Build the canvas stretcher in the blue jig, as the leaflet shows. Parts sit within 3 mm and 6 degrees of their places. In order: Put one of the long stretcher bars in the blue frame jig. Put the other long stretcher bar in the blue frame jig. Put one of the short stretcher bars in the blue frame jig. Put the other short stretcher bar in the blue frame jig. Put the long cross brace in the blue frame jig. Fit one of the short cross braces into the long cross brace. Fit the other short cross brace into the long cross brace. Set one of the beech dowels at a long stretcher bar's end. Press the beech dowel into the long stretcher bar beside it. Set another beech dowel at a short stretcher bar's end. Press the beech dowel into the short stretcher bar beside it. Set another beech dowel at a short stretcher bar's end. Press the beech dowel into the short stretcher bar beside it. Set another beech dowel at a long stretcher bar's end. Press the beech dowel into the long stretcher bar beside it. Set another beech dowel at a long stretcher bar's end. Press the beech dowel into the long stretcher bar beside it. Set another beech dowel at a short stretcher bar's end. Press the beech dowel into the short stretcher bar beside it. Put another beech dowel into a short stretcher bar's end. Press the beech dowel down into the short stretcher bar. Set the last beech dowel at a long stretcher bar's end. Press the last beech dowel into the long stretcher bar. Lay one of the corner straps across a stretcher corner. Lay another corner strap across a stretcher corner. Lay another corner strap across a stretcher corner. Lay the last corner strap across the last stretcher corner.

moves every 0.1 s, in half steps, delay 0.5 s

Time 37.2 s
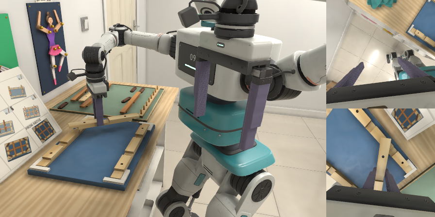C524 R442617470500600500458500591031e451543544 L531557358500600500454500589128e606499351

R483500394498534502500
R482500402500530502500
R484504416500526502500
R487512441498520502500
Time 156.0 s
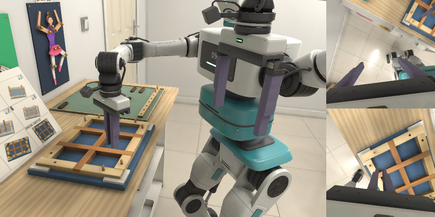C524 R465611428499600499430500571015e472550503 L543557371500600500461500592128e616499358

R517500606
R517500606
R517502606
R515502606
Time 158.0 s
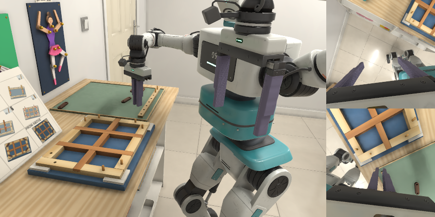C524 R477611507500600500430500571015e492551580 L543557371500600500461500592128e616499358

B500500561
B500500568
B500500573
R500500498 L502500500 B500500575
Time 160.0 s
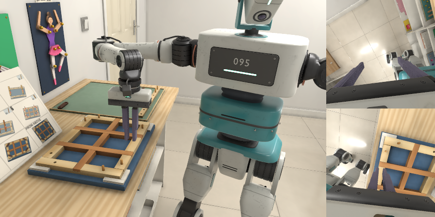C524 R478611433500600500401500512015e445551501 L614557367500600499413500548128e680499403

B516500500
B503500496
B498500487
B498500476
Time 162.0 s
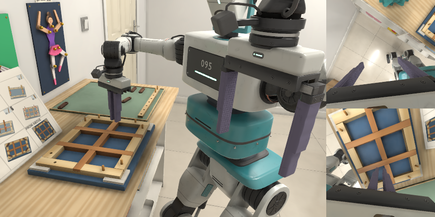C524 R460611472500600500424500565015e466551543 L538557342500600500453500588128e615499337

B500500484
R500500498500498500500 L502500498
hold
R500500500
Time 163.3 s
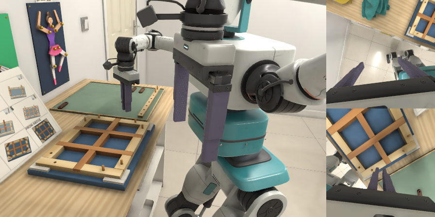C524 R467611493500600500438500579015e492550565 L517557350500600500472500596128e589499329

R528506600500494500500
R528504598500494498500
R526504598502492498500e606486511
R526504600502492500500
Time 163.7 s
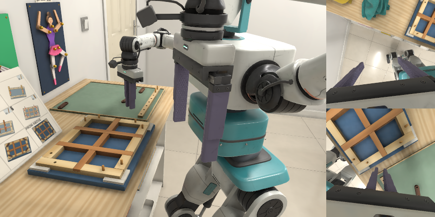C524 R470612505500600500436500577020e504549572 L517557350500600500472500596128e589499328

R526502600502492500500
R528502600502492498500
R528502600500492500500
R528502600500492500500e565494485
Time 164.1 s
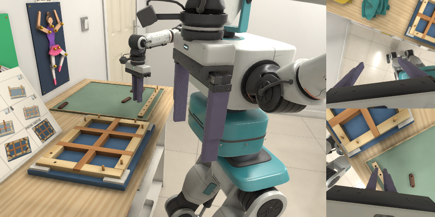C524 R476613526500600499432501573020e530543580 L517557350500600500472500596128e589499328

R528500600502492498500e553498486
R526500600502492498500e540500488
R526500600502492500500e532500489
R526502598502494500500e522498491
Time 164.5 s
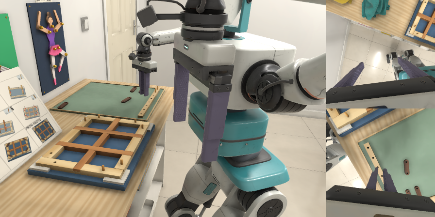C524 R482614548500600500428500569020e551540579 L517557350500600500472500596128e589499328

R524504587502494500500e515502494
R520512574502494500500e509506497
R514520551502494500500
R508524528
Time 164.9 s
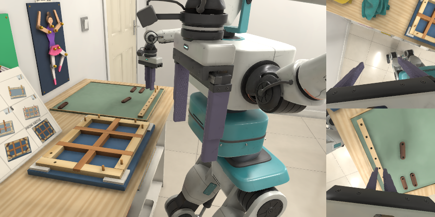C524 R488614570500600499424501565020e563539576 L517557350500600500472500596128e589499329

R502516512
hold
hold
hold
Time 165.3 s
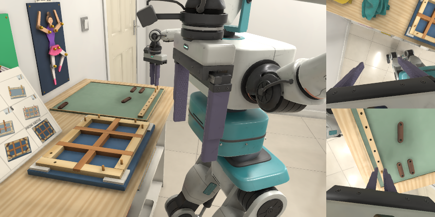C524 R494616591500600499421500561020e567540574 L517557350500600500472500596128e589499328

hold
R500510498
R500520498500500498500
R500524498
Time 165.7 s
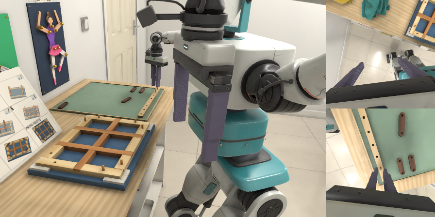C524 R494619594500600500420500560020e566541574 L517557350500600500472500596128e589499328

R500524500
R502518500
R500510500
R500504500
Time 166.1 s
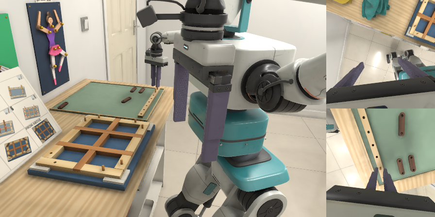C524 R494621593500600500420500560020e566541575 L517557350500600500472500596128e589499328

hold
hold
R500500500500500500481
hold
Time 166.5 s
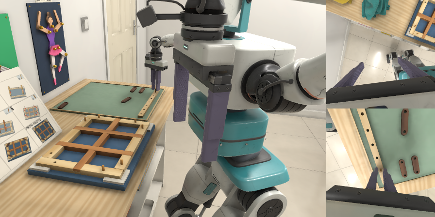C524 R494625593501600500420500560020e565541575 L517557350500600500472500596128e589499328

hold
hold
hold
hold
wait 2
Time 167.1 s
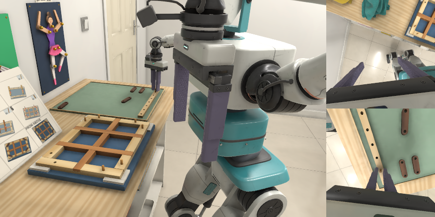C524 R494625593501600500420500560020e565541575 L517557350500600500472500596128e589499328

R500482500
R499462496
R492442485500498500500e507496497
R485432467500494500500
R475444441498492500500
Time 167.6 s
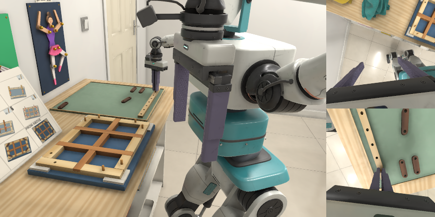C524 R494625593501600500420500560007e565541575 L517557350500600500472500596128e589499328

R465464417498492500500
R459482404500492500500
R460494402500492500500e455508515
R458500402498492500500
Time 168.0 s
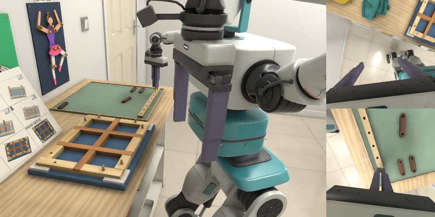C524 R494618592500600501420500560007e566540574 L517557350500600500472500596128e589499329

R458502402498492500500
R460502402498492500500
R460500402498492502500
R458500402498492502500
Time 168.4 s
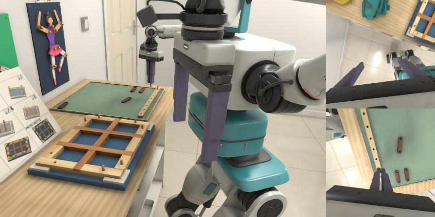C524 R486609572500600501416500554007e559539577 L517557350500600500472500596128e589499329

R458500402498492500500
R458502402500492500500
R458502402500492502500
R460500402498492502500
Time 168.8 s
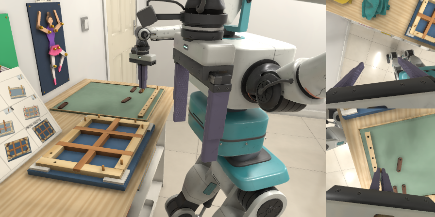C524 R478609554501600501413500549007e548540579 L517557350500600500472500596128e589499328

R460500402498492500500
R458500402500492500500
R458500402500492500500
R458500402498492502500e405520438
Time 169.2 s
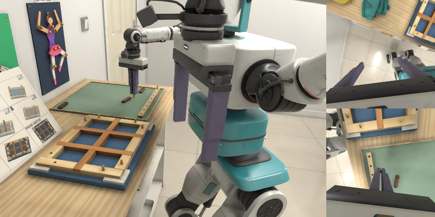C524 R469609532501600500410500544007e526543579 L517557350500600500472500596128e589499328

R458500402498492502500e411512428
R458500402500492502500e419508428
R460500402500490502500
R460500402500490502500
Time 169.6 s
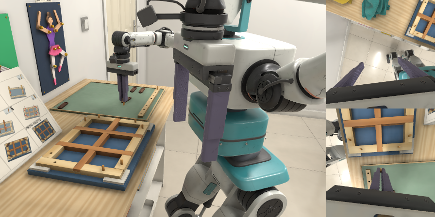C524 R458609507501600500407501538007e496551568 L517557350500600500472500596128e589499328

R458500402498492500500
R458500402498492500500
R457500404498492502500
R457500404499492504500
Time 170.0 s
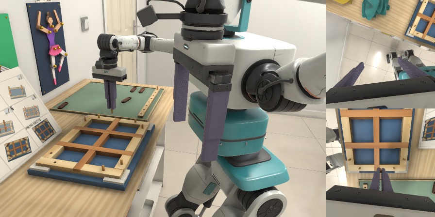C524 R450609488501600500406501533007e482553556 L517557350500600500472500596128e589499328

R458500402500492502500
R458500402500492502500
R458500402498492502500
R458500402498492502500
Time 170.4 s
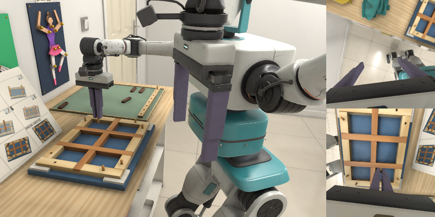C524 R440609464502600500403501526007e466554530 L517557350500600500472500596128e589499329

R457502406498492502500
R461510415500492502500
R467518428500492502500
R476526451497494504500
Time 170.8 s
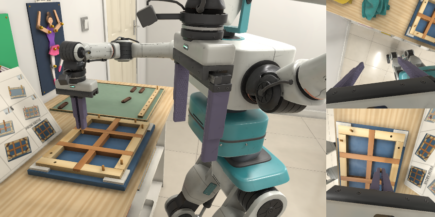C524 R432609445501600501402501521007e461553513 L517557350500600500472500596128e589499329

R486530477
R493520493
R498508500
hold
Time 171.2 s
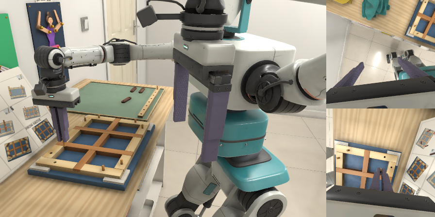C524 R423610423502600501401502514007e463550483 L517557350500600500472500596128e589499329

hold
hold
R497502491
R496506485
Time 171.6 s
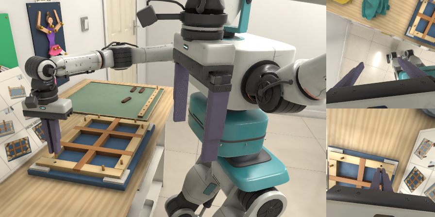C524 R421615418500600500401500512007e464552479 L517557350500600500472500596128e589499329

R498508489
R498510498
R500514500
R500516500
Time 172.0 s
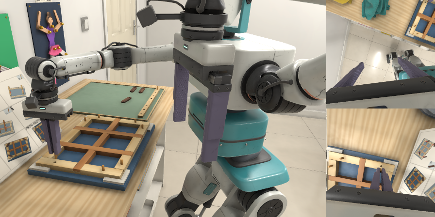C524 R421615418500600500401500512007e464552479 L517557350500600500472500596128e589499329

R500512500
hold
hold
hold
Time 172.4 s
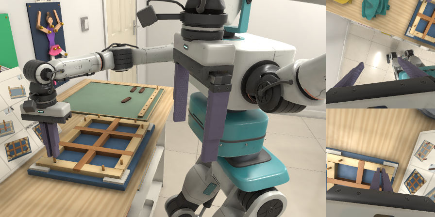C524 R420617416500600500401500512007e465552476 L517557350500600500472500596128e589499329

R500508500
R500516500500500500510
R500514500500500500507
hold
hold
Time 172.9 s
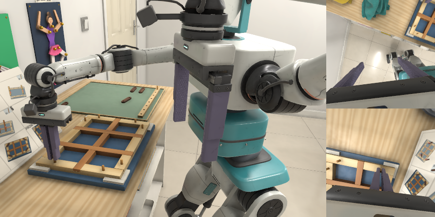C524 R420619416500600500401500512007e465554476 L517557350500600500472500596128e589499329

R500498500
R500484500
R500470500
R502466498
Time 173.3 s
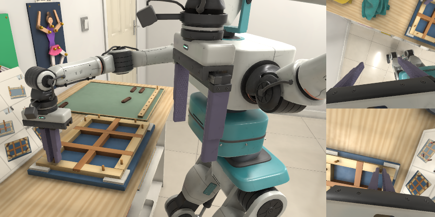C524 R420622416500600500401500512014e465555476 L517557350500600500472500596128e589499329

R505470497
R511482498
R516496499
R512512498
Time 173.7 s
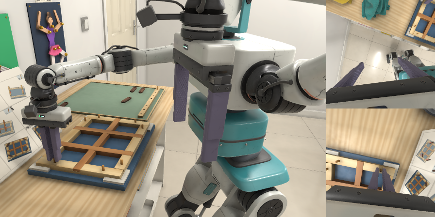C524 R420619416500600500401500512014e465554476 L517557350500600500472500596128e589499329

R504522499
R500524500
R500520502
R500520502
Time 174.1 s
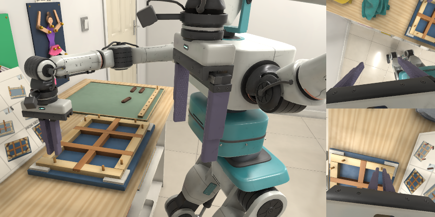C524 R422614415500600500401500512014e465551477 L517557350500600500472500596128e589499329

R500522502
R501530504
R501536504
R501538504
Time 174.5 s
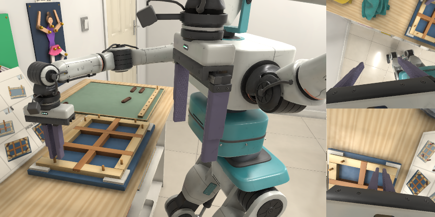C524 R423618415500600500401500512014e464553478 L517557350500600500472500596128e589499329

hold
hold
R501520504
R502500511
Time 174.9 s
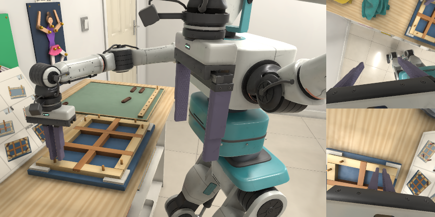C524 R423619415499600499401499512014e464554479 L518557350500600500472500596128e589499329

R513482535
R524470563500500498505
R534474587
R539490598
R541500604
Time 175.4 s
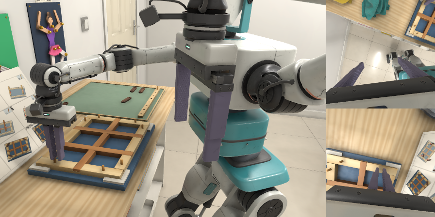C524 R423619415499600499401499512014e464554480 L517557350500600500472500596128e589499329

R541500604
R541500604
R541500604
R541500604
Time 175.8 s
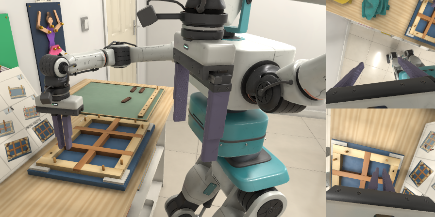C524 R428614427499600500401499512014e461554495 L517557350500600500472500596128e589499329

R541500604
R541500606
R541500606
R541500604
